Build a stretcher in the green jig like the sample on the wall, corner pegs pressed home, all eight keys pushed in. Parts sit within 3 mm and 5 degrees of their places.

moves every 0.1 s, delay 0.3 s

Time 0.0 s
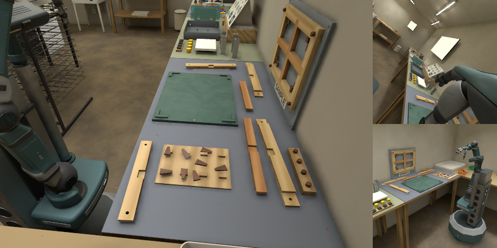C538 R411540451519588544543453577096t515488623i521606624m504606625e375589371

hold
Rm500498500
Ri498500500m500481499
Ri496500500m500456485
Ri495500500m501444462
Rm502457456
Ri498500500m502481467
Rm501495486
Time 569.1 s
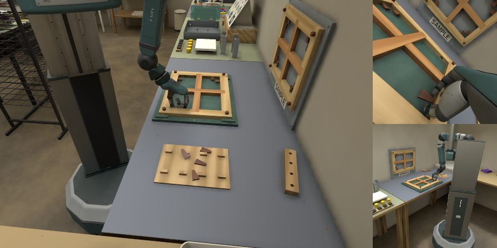C538 R492635450499600496600501490016t515526624i515568625m507544574e475494450

R502492504490481510500i500497500m499500500
R502496505489477512500t500501500i500501500
R502497505488475513500i500498500m500500501
R501497506489473513500i500501500m501500500
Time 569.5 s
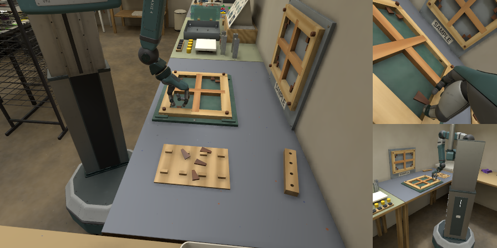C538 R493629451494599489600507502015t515527624i515569625m507544573e475486452

R501498506490473513500m500500499
R501498506491473513500i500498500m500500501
R500498505492473512500i500500501m499500500
R500498505493472512500m500500499
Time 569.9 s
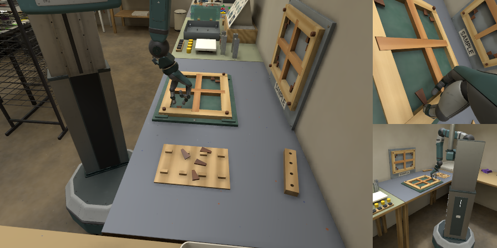C538 R493627452483594469589528535014t515527624i515568625m507544574e475481456

R499498505494472512500t500501500
R499498505495472512500i500498499m501500500
R499498504496472512500i500497499m500500501
R499497504497472512500t500499500
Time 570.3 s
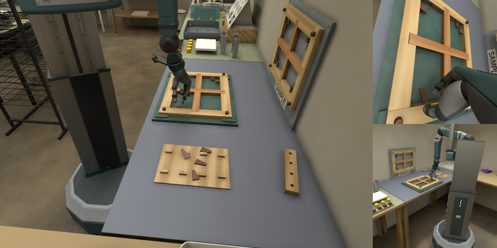C538 R493626453483586451562548563014t515527624i515569626m506544573e475479460

R499497503498475511500t500499500
R499498502499481508500
R499499501500488505500
R499500500500495502500
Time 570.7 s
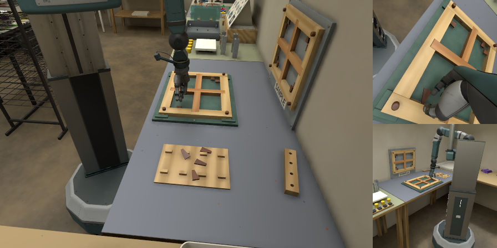C538 R493625455491581441523559578013t515527624i516566625m506544574e475480463

hold
R500500500500500500500
hold
R500504500t500490500i500510500
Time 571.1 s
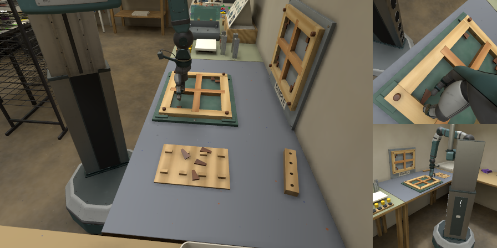C538 R493625455495580440507560580013t515527624i516566625m506544574e475480463

R500510500
R500514500
R500513500
R500509498500500500500
R499504495
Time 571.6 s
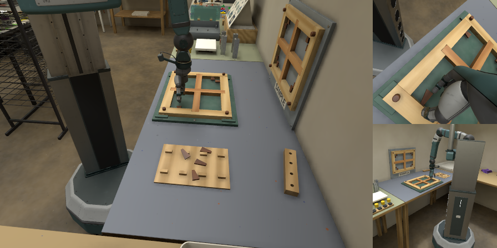C538 R493628455495580440507560580026t515518624i516575625m506544574e476484463

R499501493
R500500493
R500500494
R500500494
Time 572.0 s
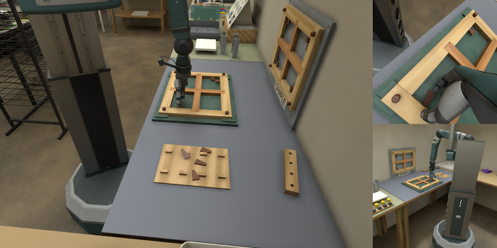C538 R493631454495580440507560580028t515517624i516576625m506544574e476486462

R500499494i499499501
R500499494
R500499494
R500499493i500495500
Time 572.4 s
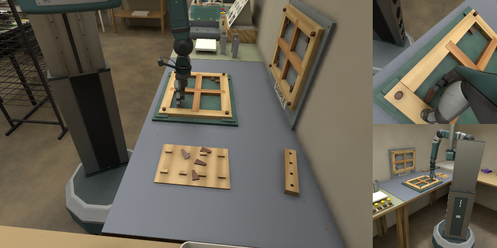C538 R493630452495580440507560580029t515517624i515580625m506544574e476485460

R499500493i500494500
R499500494i501493500
R499501494i502491499
Ri502489499
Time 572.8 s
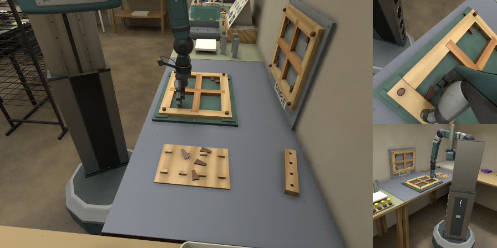C538 R493629450495580440507560580031t515517624i514582626m506544574e476484459

R499502497i502487499
R499502500i502485499
R499502502i502484499
R499501504i502485499
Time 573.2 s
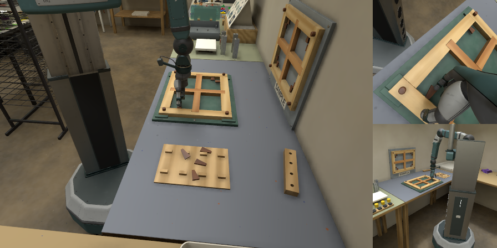C538 R493629450495580440507560580032t515517624i514584625m506544574e476484459

R499501506i502486498
R498502507i502488498
R498502506
hold
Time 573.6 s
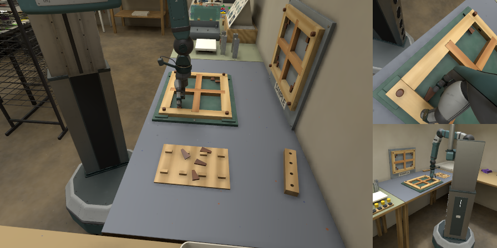C538 R493629452495580440507560580027t515517624i515575625m506544574e476485461

Ri500500501
Ri499507501
Ri499509501
Ri499508500
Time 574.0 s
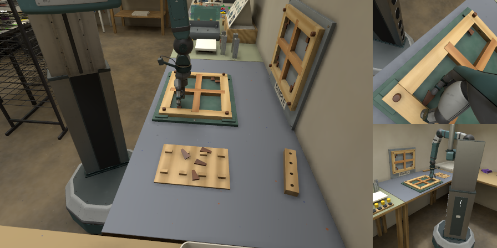C538 R493630454495580440507560580023t515517624i517567624m506544574e476485462

R500498500i499504500
R501495500
hold
R500502500
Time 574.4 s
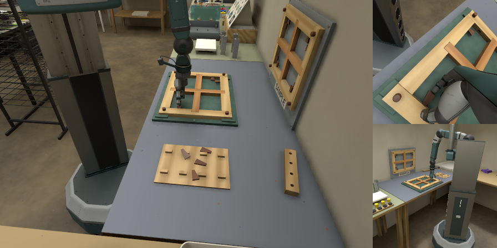C538 R493630454495580440507560580028t515517624i515576625m506544574e476485462

R500505499
R500504497
R500501496
R499500495
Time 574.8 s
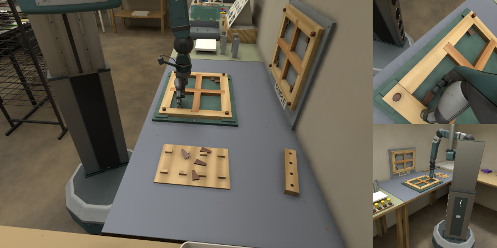C538 R493630454495580440507560580028t515517624i515576625m506544574e476485462

R499500495
R500500495
R500499495
R499499495
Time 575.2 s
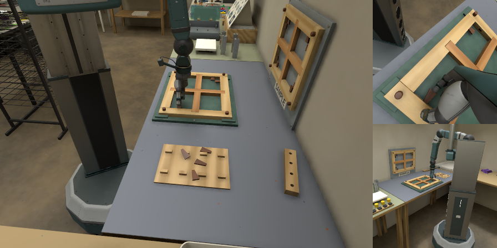C538 R493630452495580440507560580029t515517624i515578625m506544574e476485460

R499500494i501495501
R499501494i501494501
R499501493i501493501
R499502492i501492500
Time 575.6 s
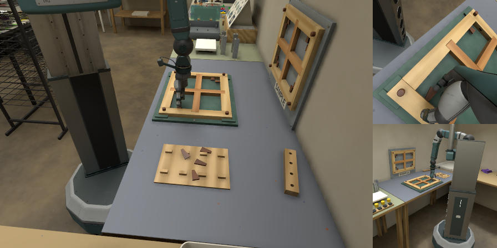C538 R493630451495580440507560580030t515517624i515580625m506544574e476485460

R499503492i501490499
Ri501488499
Ri502486499
Ri502484499
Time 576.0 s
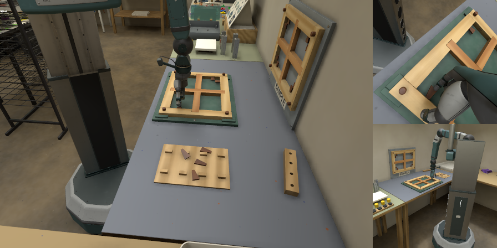C538 R493629450495580440507560579032t515517624i514584626m506544574e476484459

Ri502483499
Ri502482499
Ri502480498
Ri502479498
Ri502478498
Ri503477497
Ri503476497
Ri503474497
R499503493i503473496
R499503494i503472496
R499503496i503472495
R499502499i503471495
R499501501i503472494
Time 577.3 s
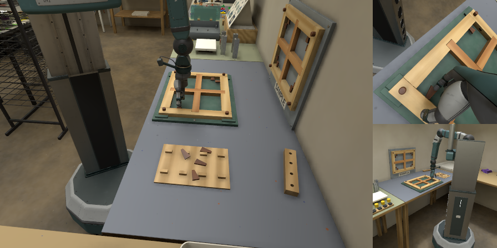C538 R493629450495580440507560579031t515517624i515583626m506544574e476484459

R499501503i503473494
R499502504
R499502504i502483495
R499502502i501489497
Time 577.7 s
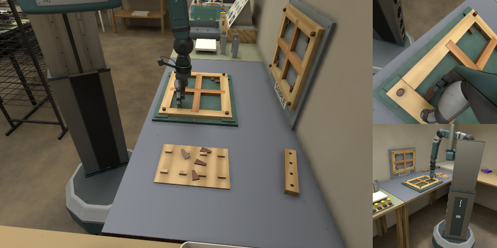C538 R493629452495580440507560579026t515517624i516573625m506544574e476485460

Ri501494498
Ri498515504
Ri498520504
Ri498518503
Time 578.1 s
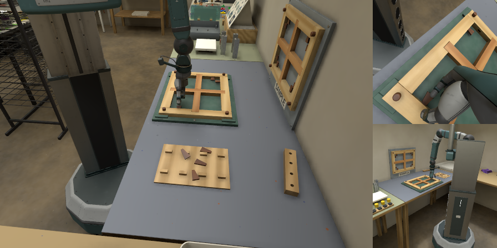C538 R493630453495580440507560580017t515517624i517555621m506544574e476485462

hold
hold
hold
hold
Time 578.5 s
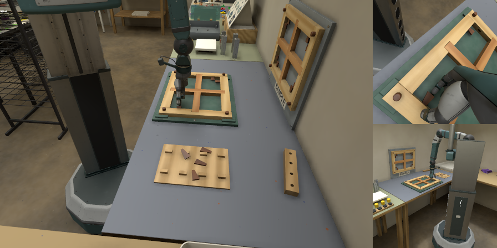C538 R493630453495580440507560580027t515517624i515575625m506544574e476485462

hold
R500501500
R500501499
R500501497
R500500495
R500500495
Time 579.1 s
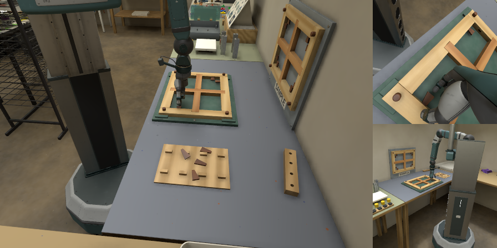C538 R493630453495580440507560580028t515517624i515576625m506544574e476486462

R500499496
R500499496
R500498496
R499498496
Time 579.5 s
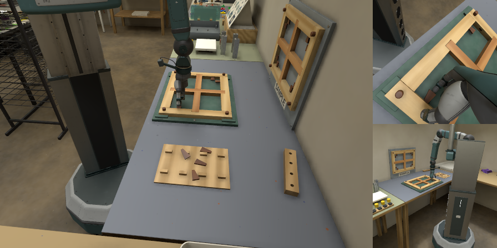C538 R493630451495580440507560580028t515517624i515577625m506544574e476486460

R499499496
R499499495
R499499495i500495500
R500499495i500493500
